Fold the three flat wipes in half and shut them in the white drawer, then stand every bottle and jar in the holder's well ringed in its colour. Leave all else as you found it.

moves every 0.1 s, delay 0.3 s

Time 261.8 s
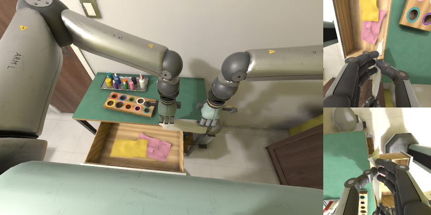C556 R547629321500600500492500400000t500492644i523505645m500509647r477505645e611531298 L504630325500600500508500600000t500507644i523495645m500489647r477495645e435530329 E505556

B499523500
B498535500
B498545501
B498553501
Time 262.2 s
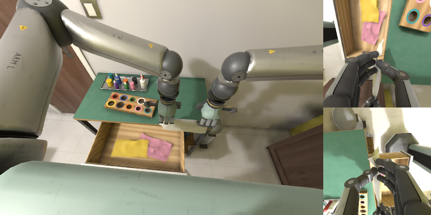C556 R546629321500600500492500400000t500492644i523505645m500509647r477505645e608531298 L503630325499600500508500600000t500507644i523495645m500489647r477495645e433529329 E505556

B498559501
B498563500
B498564500
B498566501
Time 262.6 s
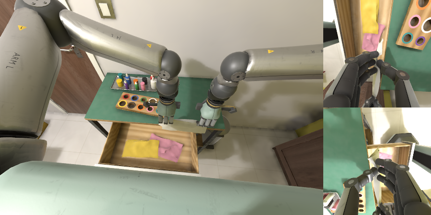C556 R547629321500600500492500400000t500492644i523505645m500509647r477505645e610531299 L503630325500600500508500600000t500507644i523495645m500489647r477495645e434530329 E505556

B498563501
B498557501
B498551501
B498542501
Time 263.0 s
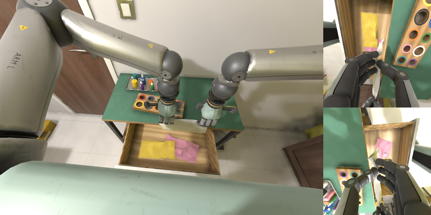C556 R547629321500600500492500400000t500492644i523505645m500509647r477505645e611531298 L504630324500600500508500600000t500507644i523495645m500489647r477495645e436530329 E505556

B498533500
B499522500
B500511500
hold
